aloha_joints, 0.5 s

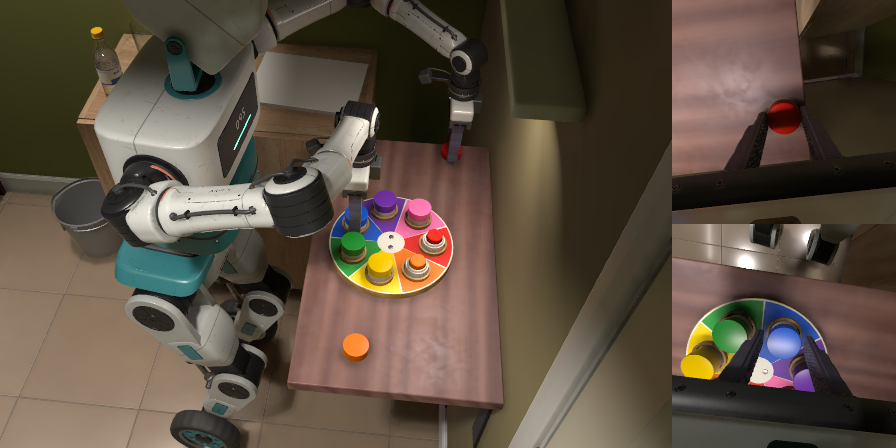R joints 114 7 -108 102 -69 72 -99, 367 25 56, 0 0 -100, -11 99 0, 60. L joints 105 44 -114 80 103 -79 39, 540 305 20, 0 0 -100, -12 99 0, 48. Torso joints 355. Base. Camera 527 -854 1094, -14 62 -77, 97 22 0
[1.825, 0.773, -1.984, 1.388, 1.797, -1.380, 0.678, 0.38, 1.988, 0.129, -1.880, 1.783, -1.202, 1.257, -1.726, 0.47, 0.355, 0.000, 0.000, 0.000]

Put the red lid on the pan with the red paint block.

[1.866, 0.692, -1.940, 1.408, 1.826, -1.439, 0.780, 0.30, 2.068, 0.234, -1.830, 1.807, -1.120, 1.345, -1.799, 0.47, 0.356, 0.000, 0.000, 0.000]
